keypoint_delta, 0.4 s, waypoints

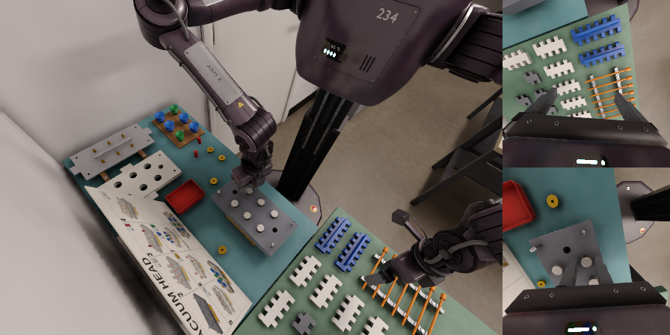R 53 641 351, 0 100 0, 84 0 54, 32. L 385 558 99, 0 100 0, 92 0 39, 110. Base. Camera 740, 8 83 55, 100 -9 0

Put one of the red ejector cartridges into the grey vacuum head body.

R448477547503499504495499499 L499500501501500499501500499
